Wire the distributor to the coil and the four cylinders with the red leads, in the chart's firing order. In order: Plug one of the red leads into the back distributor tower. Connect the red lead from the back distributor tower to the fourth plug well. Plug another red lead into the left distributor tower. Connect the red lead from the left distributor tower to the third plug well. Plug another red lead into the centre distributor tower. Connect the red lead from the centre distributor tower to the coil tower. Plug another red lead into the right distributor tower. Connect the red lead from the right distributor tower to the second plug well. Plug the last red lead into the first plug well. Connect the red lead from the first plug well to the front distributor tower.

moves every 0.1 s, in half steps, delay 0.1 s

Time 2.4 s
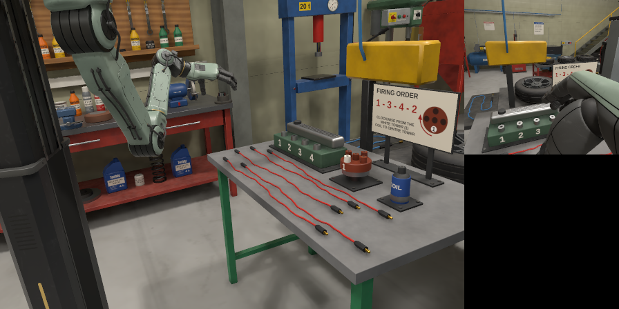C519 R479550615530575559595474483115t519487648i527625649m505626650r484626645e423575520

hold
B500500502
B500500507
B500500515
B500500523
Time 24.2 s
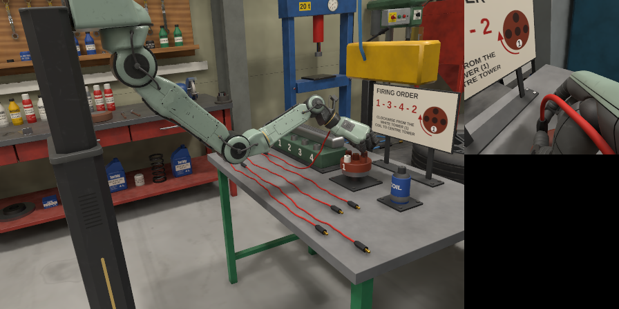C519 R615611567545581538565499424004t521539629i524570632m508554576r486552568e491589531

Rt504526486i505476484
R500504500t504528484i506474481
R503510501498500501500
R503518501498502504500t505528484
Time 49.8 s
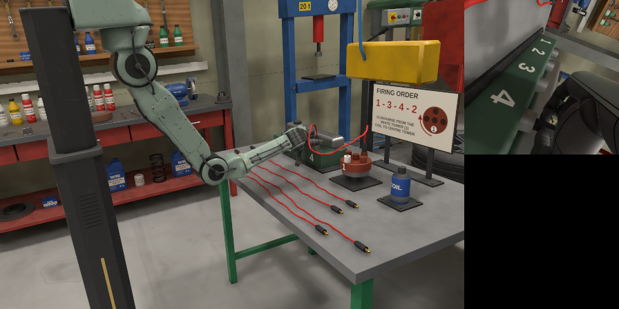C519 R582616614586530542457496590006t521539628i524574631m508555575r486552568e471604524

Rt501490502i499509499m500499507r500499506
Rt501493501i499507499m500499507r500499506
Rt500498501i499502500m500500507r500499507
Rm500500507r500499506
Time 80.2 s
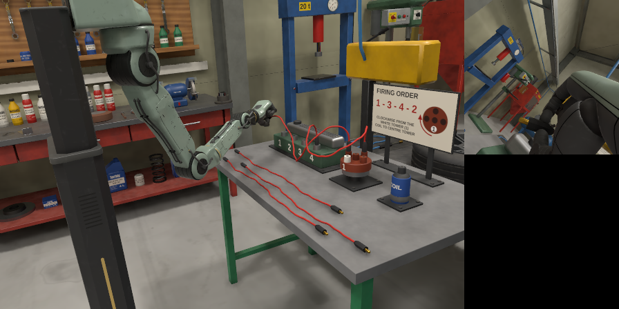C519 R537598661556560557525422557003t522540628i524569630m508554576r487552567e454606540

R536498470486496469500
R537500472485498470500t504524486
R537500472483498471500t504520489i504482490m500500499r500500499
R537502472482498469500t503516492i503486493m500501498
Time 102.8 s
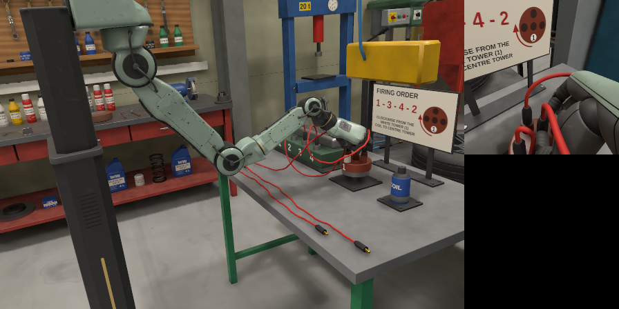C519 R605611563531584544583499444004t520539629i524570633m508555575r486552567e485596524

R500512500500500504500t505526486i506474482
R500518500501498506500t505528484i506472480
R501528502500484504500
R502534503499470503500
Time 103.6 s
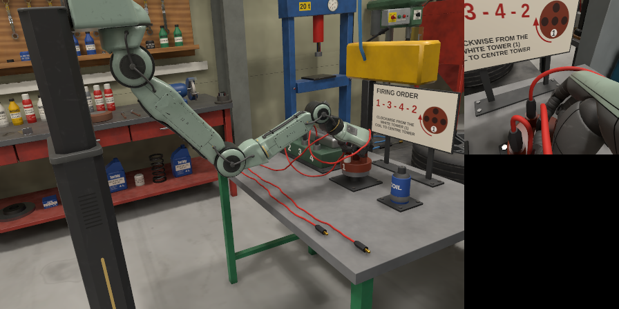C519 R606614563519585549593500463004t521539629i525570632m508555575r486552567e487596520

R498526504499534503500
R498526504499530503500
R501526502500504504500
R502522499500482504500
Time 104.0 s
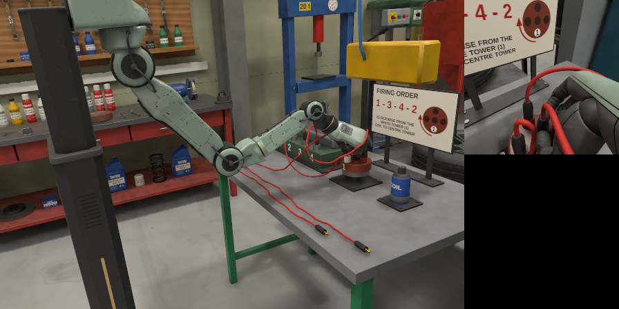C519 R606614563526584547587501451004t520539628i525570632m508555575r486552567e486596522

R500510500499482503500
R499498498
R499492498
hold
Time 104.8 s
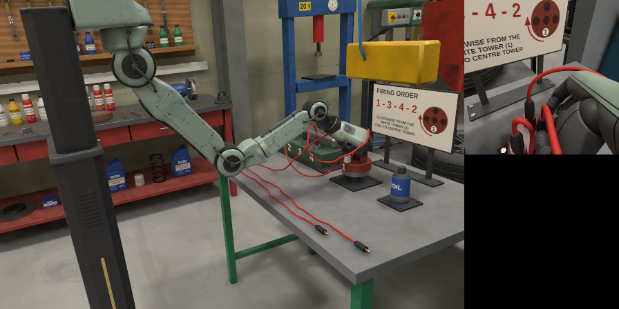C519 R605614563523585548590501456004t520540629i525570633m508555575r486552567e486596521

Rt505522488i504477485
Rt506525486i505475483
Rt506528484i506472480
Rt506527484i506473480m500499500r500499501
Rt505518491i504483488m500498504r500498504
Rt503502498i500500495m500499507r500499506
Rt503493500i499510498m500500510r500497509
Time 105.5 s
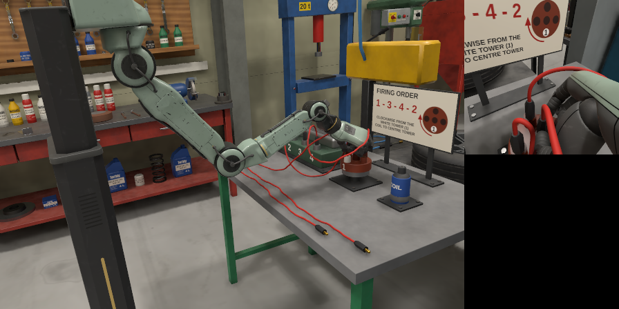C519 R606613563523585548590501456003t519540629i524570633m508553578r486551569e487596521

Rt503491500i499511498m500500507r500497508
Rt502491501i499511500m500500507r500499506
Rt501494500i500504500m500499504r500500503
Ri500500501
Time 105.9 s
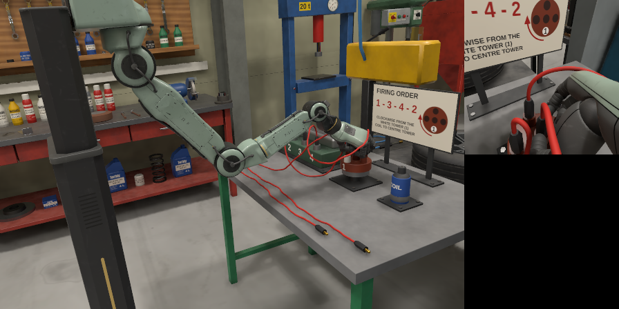C519 R605614563522585548590502456018t523531629i523582630m508553588r486548579e487596521

R498494497
R492478486
R486458471502498499500t500500501i500499500
R480438454505494497500t500501500
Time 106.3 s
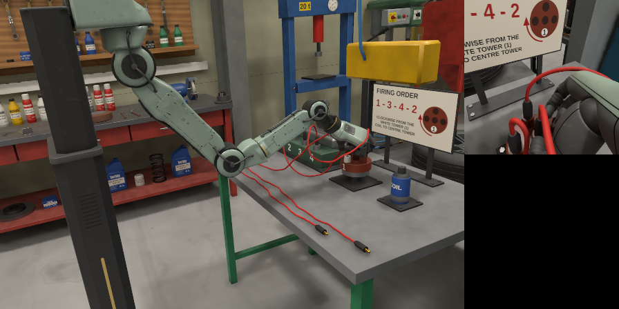C519 R604609560522585548590501456019t523529629i523581631m508552589r486548579e486597519

R475424445510490494500t500502500
R473416442515488494500t499502500
R467416443517486493500t499502500
R446424448517484493500i500500499
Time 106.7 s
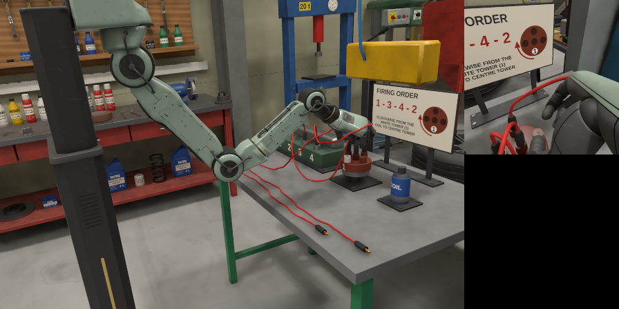C519 R599594550522580557593501463016t522531629i523580631m508552589r486548579e485598512

R425436451517486493500m499500501
R406454453517488490500i499503500
R394464453518490487500
R386470455517494485500i499504501m500501501
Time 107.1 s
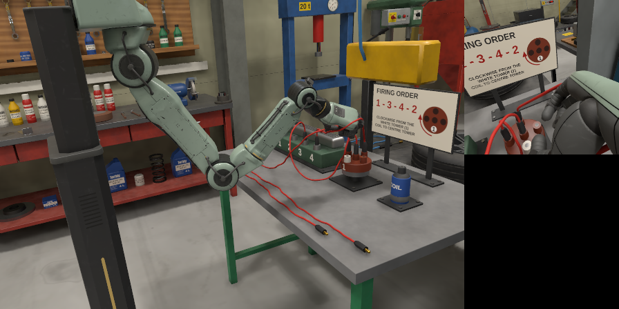C519 R582587545514572568597502477014t522532629i523578630m508552590r486548579e476605505

R383484466514494487500
R381480470511498487500i500499500
R377476472509504483500i500499500m500500499
R375476480506510483500
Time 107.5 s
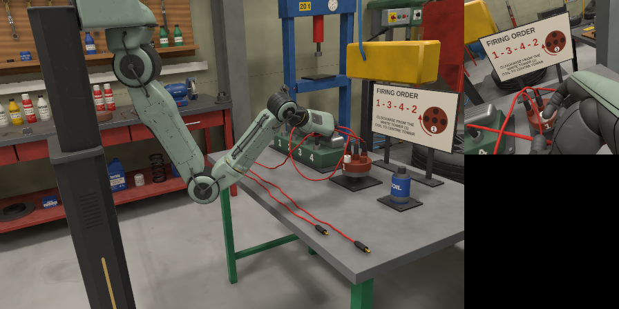C519 R557588549500563578600503497016t522532629i523581631m508553590r486549579e460611502

R482486485501500497500 B500500500
R515490482500504500500r501498500
R525508506
R513514518
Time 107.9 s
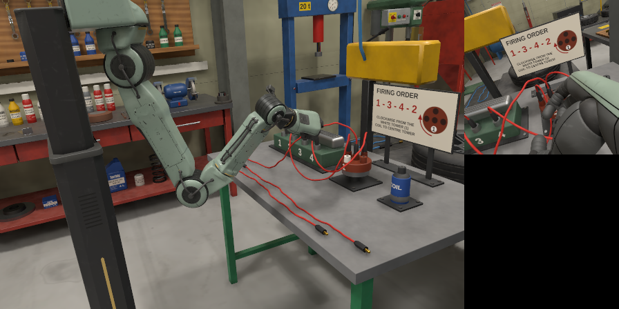C519 R552585546497561579600503501016t522532629i523581631m508552589r487548580e460611501

hold
R492494498r499501500
hold
R505502497
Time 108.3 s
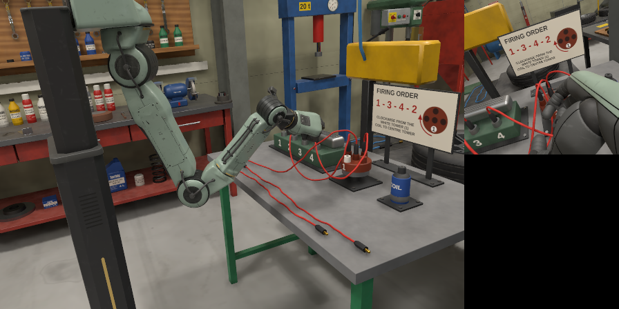C519 R553586548500562579600502499016t522532629i523581631m508552589r487548580e459612502

hold
R502500499
R498498497
hold
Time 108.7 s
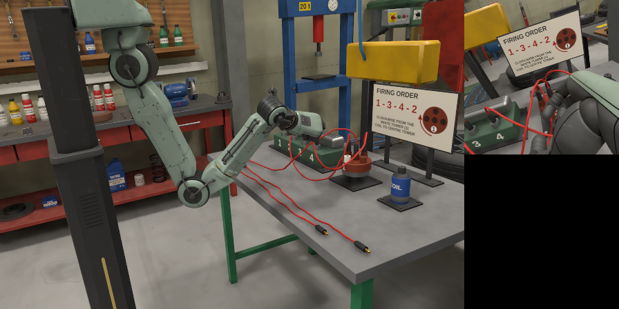C519 R554586548500562578600502499016t522532629i523581631m508552589r486549580e460612502

hold
hold
hold
hold
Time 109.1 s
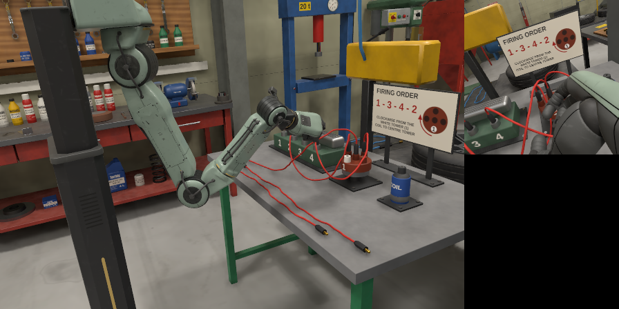C519 R554586548500562578600502499016t522532629i523581631m508552589r486549580e460612502

hold
hold
hold
hold
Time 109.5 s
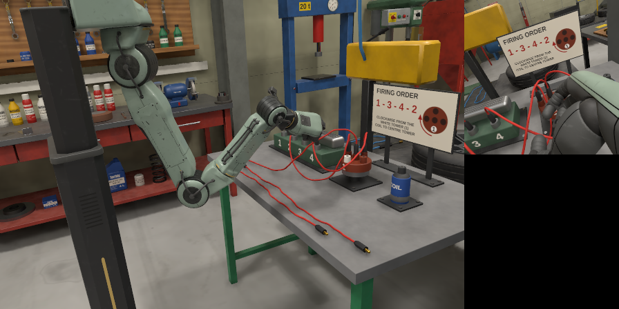C519 R554586548500562578600502499016t522532629i523581631m508552589r486549580e460612502

hold
hold
hold
hold
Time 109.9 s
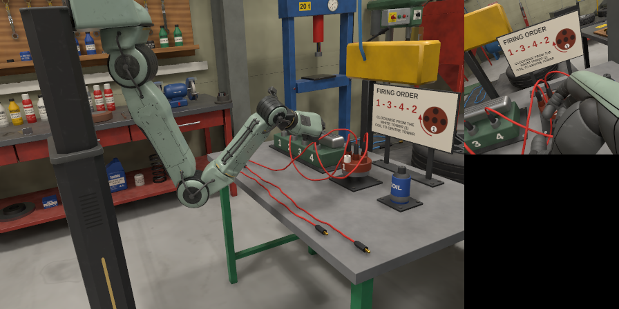C519 R554586548500562579600502499016t522532629i523581631m508552589r486549580e460612502

hold
hold
hold
hold
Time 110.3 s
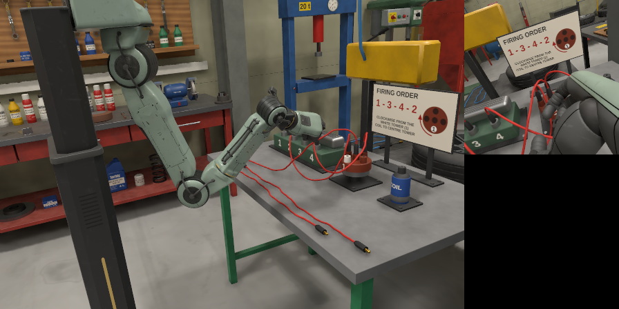C519 R554586548500562579600502499016t522532629i523581631m508552589r486549580e460612502

hold
hold
hold
hold
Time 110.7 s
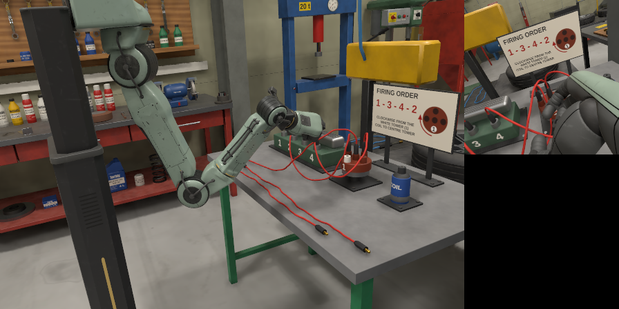C519 R554586548500562579600502499016t522532629i523581631m508552589r486549580e460612502

hold
hold
hold
hold
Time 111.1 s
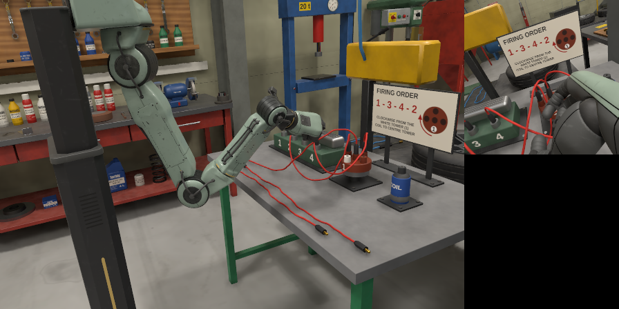C519 R554586548500562579600502499016t522532629i523581631m508552589r486549580e460612502

hold
hold
hold
R479500508497498499500
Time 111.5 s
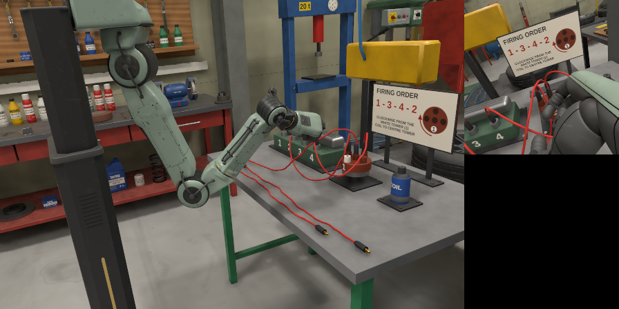C519 R554586548500562579600502499016t522532629i523581631m508552589r486549580e460612502

R456500516496496498500
R437502532494494497500
R428506547491492496500
R424508560491490496500
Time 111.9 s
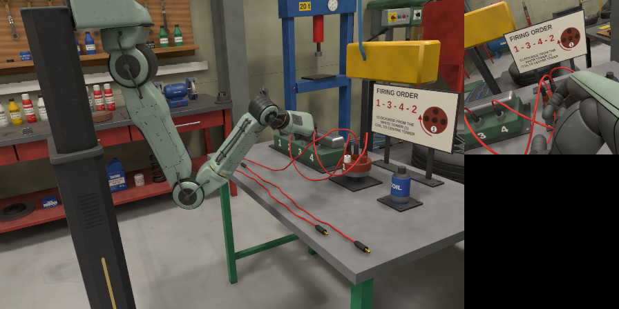C519 R543587553499565576600500502016t522532629i523581631m508552589r486549580e451614504

R426512571493488495500
R431514577493488495500
R437514583491488496500
R444516586491488496500
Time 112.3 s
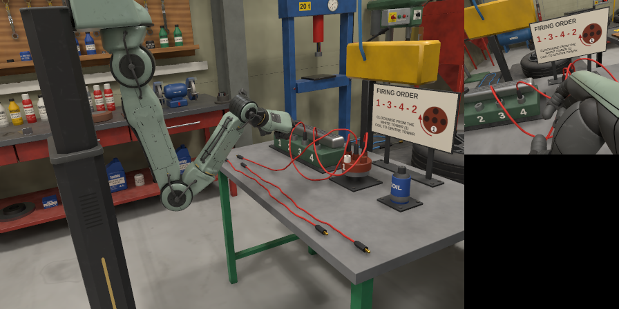C519 R525590571495571570599496511016t522532629i523581631m508552589r486549580e441616507

R447518588491488496500
R451518591491490496500
R455518593491490496500
R457520592488488495500
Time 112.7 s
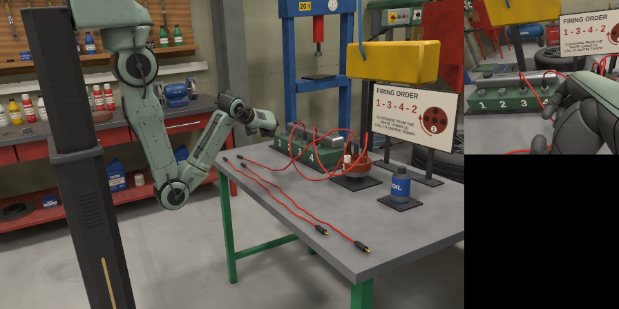C519 R516594588492576565598494518016t522532629i523581631m508552589r486549580e439616510

R458520594488488495500
R460522595490488494500
R460524595490488494500
R463524596487488494500
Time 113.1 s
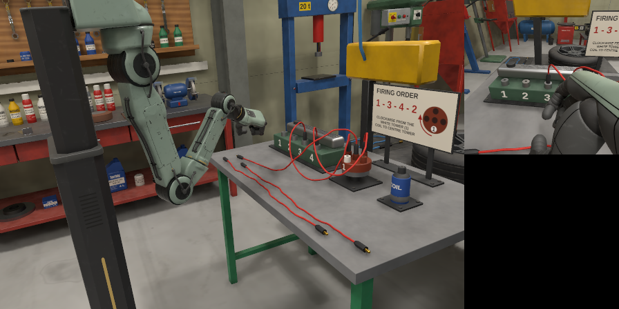C519 R506599609490582556596493528016t522532629i523581631m508552589r486549580e441614518

R466528596487488494500
R470532596487490494500
R476536595487490494500
R484542595487488494500
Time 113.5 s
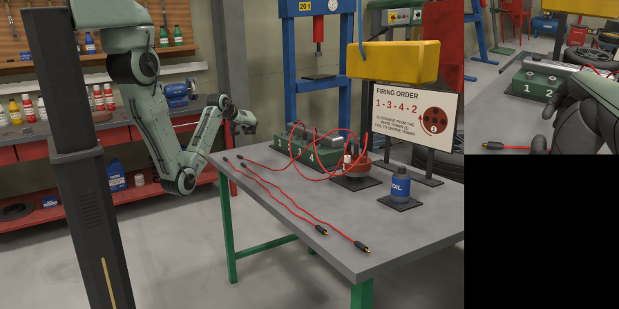C519 R499606629490588546593491536016t522532629i523581631m508552589r486549580e444611530

R492550590485488495500
R498566573484488493500
R502580555486488492500
R501580534490490494500
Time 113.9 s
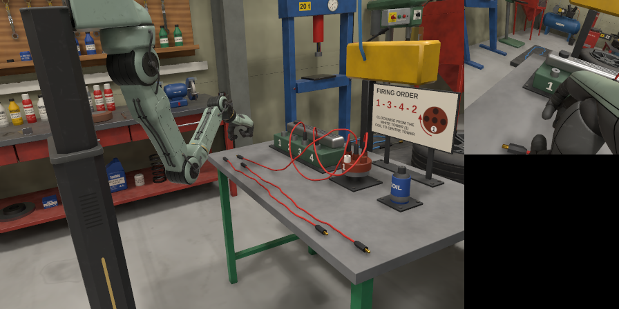C519 R497619647491594534588492546016t522532629i523581631m508552589r486549580e445608540

R501574518493494495500
R502560508496496498500
R502544503
R500522500
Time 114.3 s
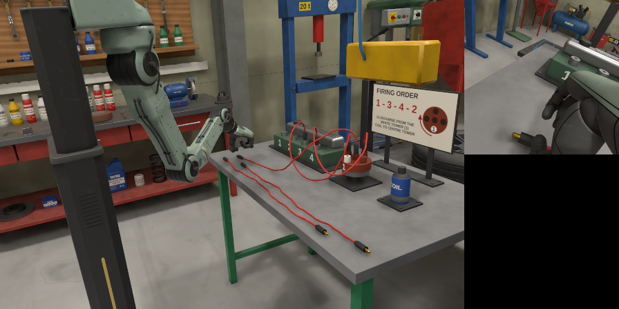C519 R497634651491595529586492551016t522532629i523581631m508552589r486549580e445608540

hold
R502500499
hold
R500504500
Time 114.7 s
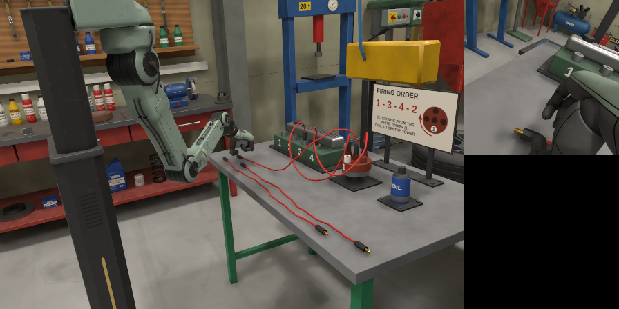C519 R497636651492595529586492551016t522532629i523581631m508552589r486549580e445608540

R499520503500502500500
R500538507
R500542507
R499534503
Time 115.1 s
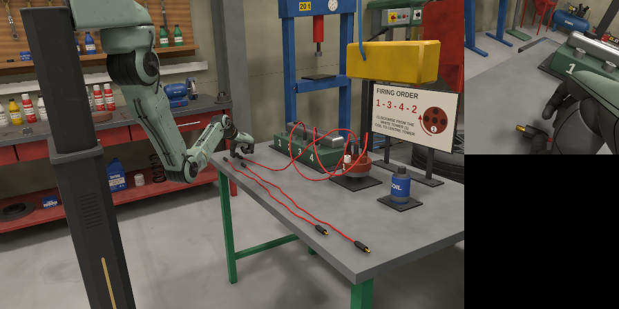C519 R497641652492595529586492550016t522532629i523581631m508552589r486549580e444608539

R499518498
R499508498
hold
Rt500498501
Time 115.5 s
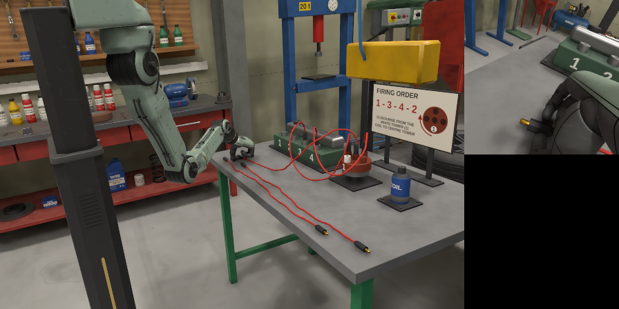C519 R496644652492595529586492550015t522533628i523581631m508552589r486549580e444608539

Rt500500501i500498500
Rt500504501i501495500
hold
Ri501495500
Ri500495500
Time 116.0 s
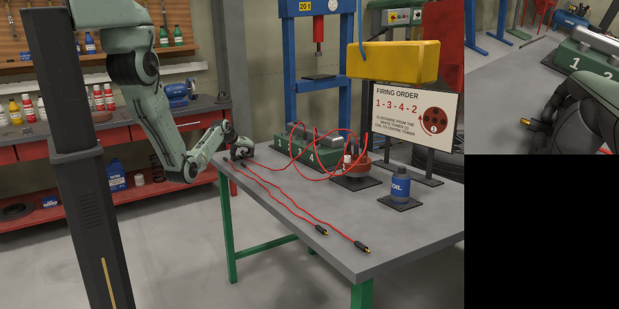C519 R496644652492595529586492550009t523536628i524576631m508552589r486549580e444608539

Rt499501501i500495500
Rt499502501i500495500
Rt499503501i500495500
Rt500503499i501496498r500500499
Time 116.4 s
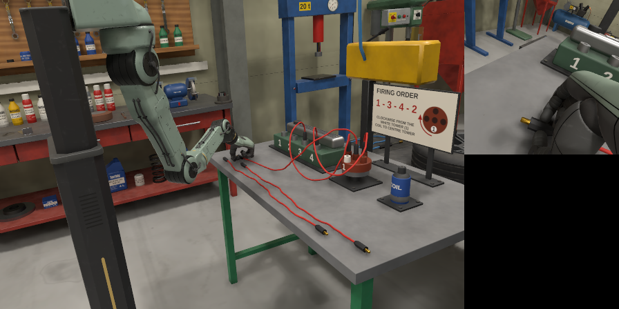C519 R496644652492595529586492550005t523538629i524571632m508552589r486549580e444608539

Rt501513494i503487492m500500497r500500497
Rt502521488i505479485m500500496r500500496
Rt503523488i505478485
R500500500t503524488i505477485m500500496r500500497
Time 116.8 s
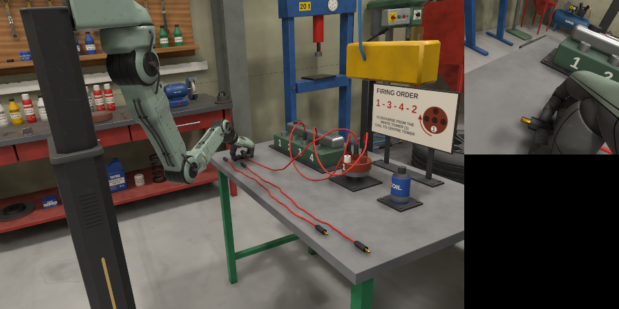C519 R496645652492595529586492550002t523540627i524570629m508552586r486549576e444608539

R502482499502500499500i505477486m500500496r500500497
R501460497503498498500t502522489i504478487r500500497
R503432489509496495500t502518492i504482490m500500496r500501497
R505412481515496494500t502514494i503485492r500501497
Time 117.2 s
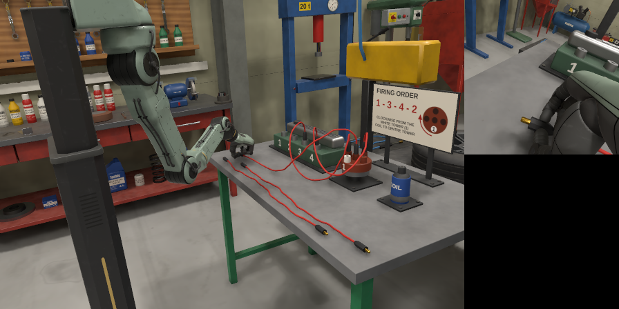C519 R497636651493594532585489551002t523540627i525570630m508553581r486549573e444609538

R512404470517496493500t501511495i502488493m500500496r500501497
R518404459516496488500t502514493i502485491m500500497r500501497
R520408451515496486500t502517492i500483490m500501497r500501497
R522412446515496486500t503519490i503481488
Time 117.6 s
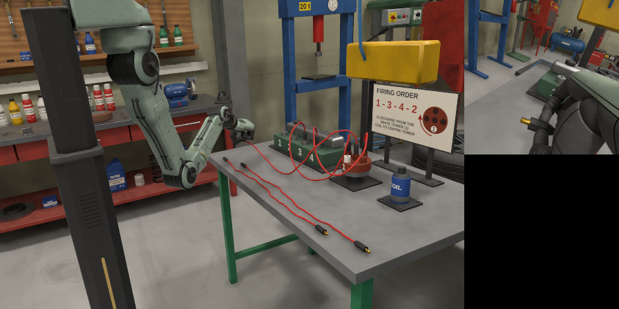C519 R500615643500590544582476551002t523540627i524570631m508553577r486551569e443611531

R527416438514496485500t503522489i505479486r500501498
R530424429512496481500t503524487i505477484r500501499
R534434423513496479500
R536444419513498479500
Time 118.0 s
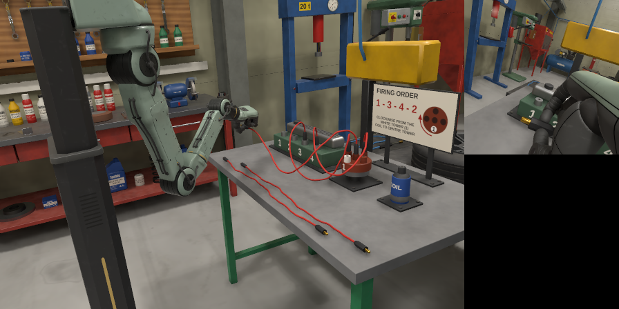C519 R507598629510584553576459550002t523540627i525570630m508554576r486552567e442614522

R539454412510500478500
R541464407507500475500
R542476406506500474500
R542484406506500474500
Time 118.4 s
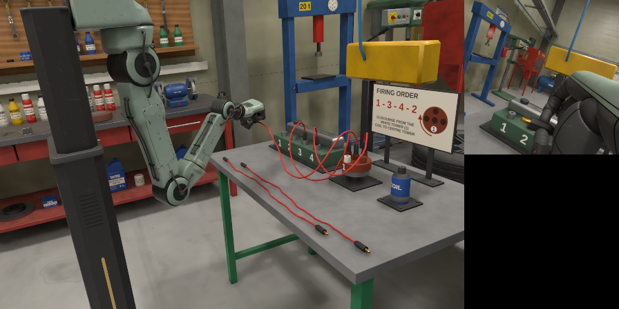C519 R517589609525577559567443547002t523540627i525570630m508554576r486552567e437616511

R543492403503502473500
R543498403500502472500
R543500403497504471500
R544502405495504471500
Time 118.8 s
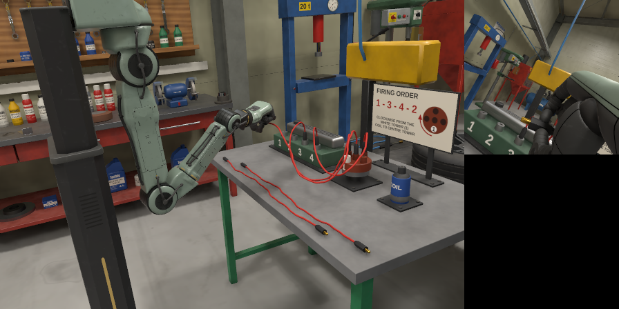C519 R527587587541570559554429546002t523540627i525570630m508554576r486552567e427616502

R544502405492504470500
R544502405492506470500
R544502405490506471500
R545502407486506471500
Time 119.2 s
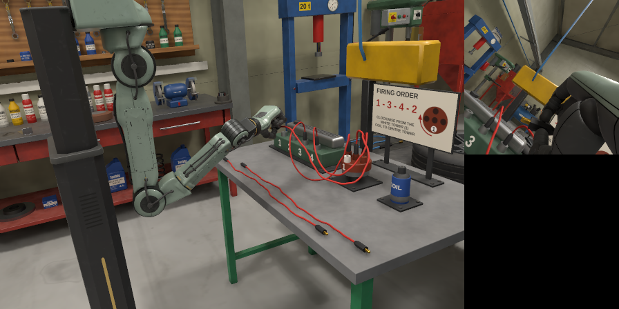C519 R537587566558561554538421549002t523540627i525570630m508554576r486552567e422616501

R545502407484508472500
R546502408482508473500
R550502411480508474500
R555502412478510474500
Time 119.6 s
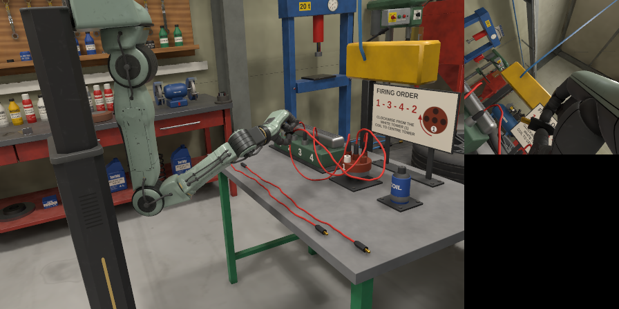C519 R548586545573553543524421557002t523540627i525570630m508554576r486552567e425616503

R563504417474510476500
R570502425474512478500
R577502434474512478500
R583504440472512479500
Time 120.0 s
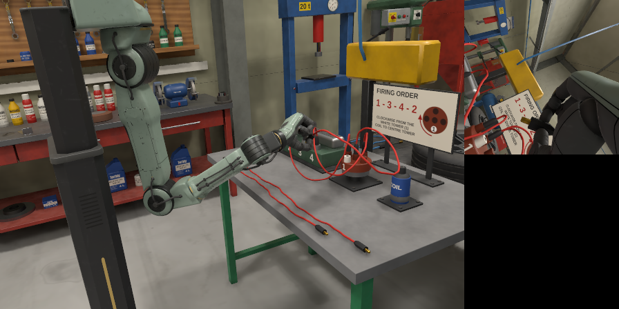C519 R564587527585546527516430569002t523540627i525570630m508554576r486552567e437616501

R590504448468514481500t505523487
R594504459469516483500
R596504470469516486500
R597506480467516487500
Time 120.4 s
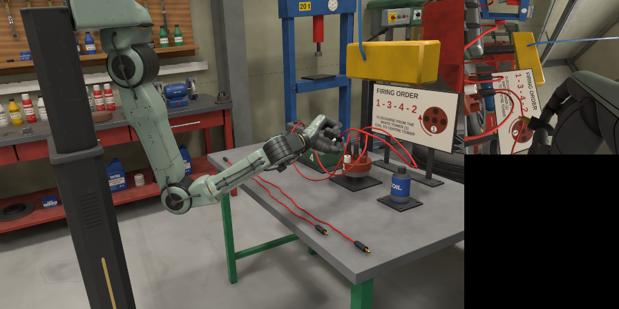C519 R585587516592538508515445582002t524540627i525570630m508554576r486552567e452614498

R598506489466516490500
R599506496467516491500
R599504503467516491500
R597506508466516494500
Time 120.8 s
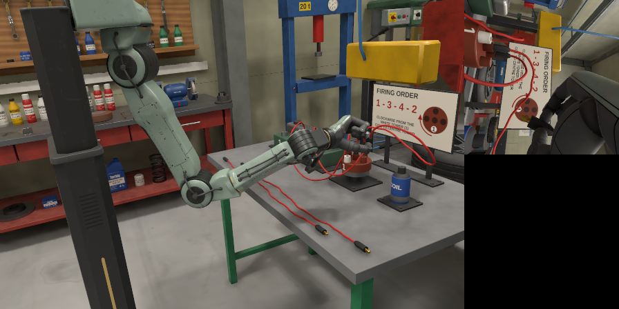C519 R607588513595530489522466591002t525540627i525570630m508554576r486552567e468608498

R596508509466518497500
R591514509467518499500
R571534510471516498500
R548550507477512500500
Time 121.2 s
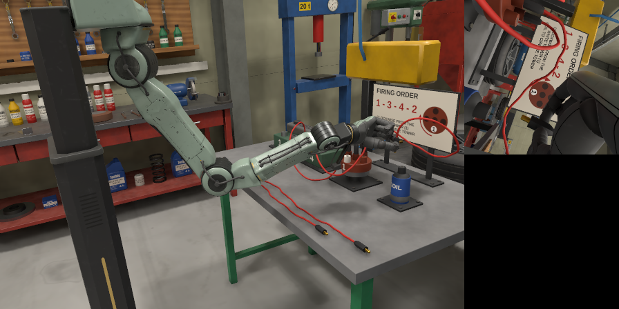C519 R626592514593524470533488594002t525540627i525570630m508554576r486552567e482601502

R523550503487506501500
R506538503496502500500
R499524503t502521489i505478486
Rt501518492i503481489m500501498r500501499
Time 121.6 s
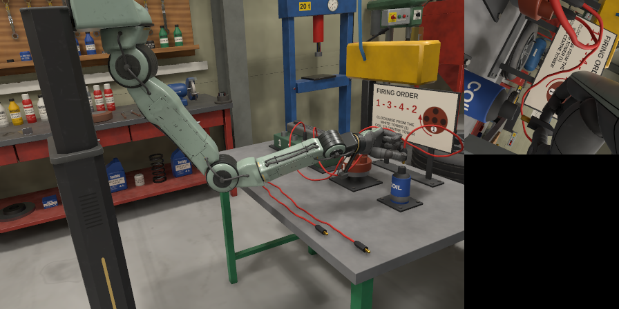C519 R629600514592522466536494593002t525540627i524570630m508554576r486552567e483601503

Rt501513494i503485491m500501497r500501498
Rt500509496i502489494
Rm501500500r500499500
Rr500500501
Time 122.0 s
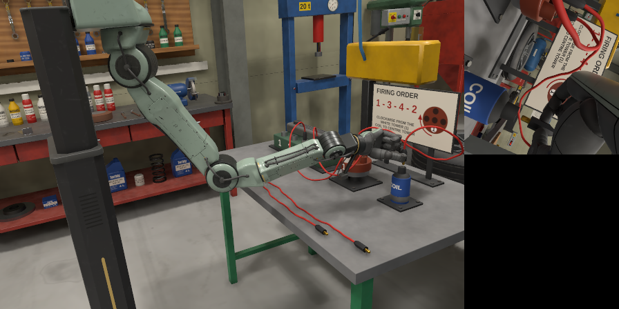C519 R629601514592522466536493593004t524539627i524570631m508554574r486552566e483601503

hold
R499500503
Rm499500501r500500501
R498500501
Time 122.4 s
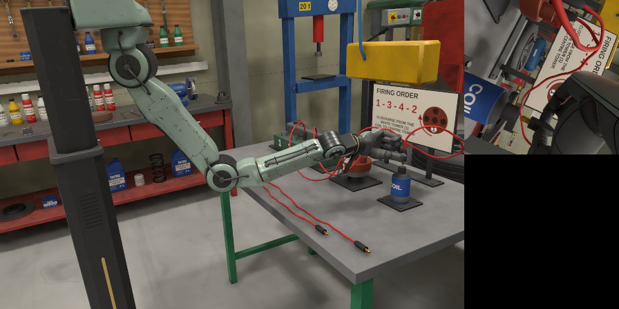C519 R629601514592522466536493593004t524539627i524570631m509554574r486552567e483601503

hold
hold
R499506498
R496514498
R497514499
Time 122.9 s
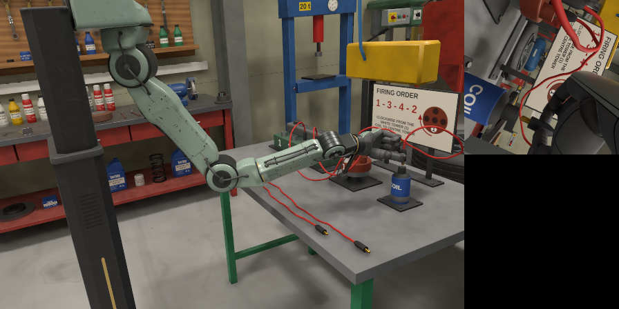C519 R629602514591522466536493593004t524539627i524570631m508554575r486552567e482601503

R500508500
R500506500
R498510501
R500510500
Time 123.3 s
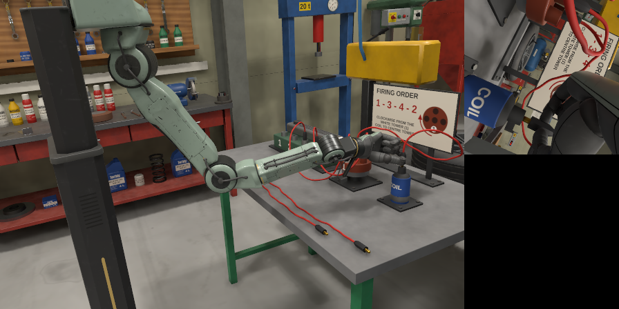C519 R629603514592522466536493593004t523539627i524570631m508554575r486552567e481601503

R500508500t502513495i503486492
Rt502515493i503484490
Rt502518492i504482489
Rt502520491i502479486
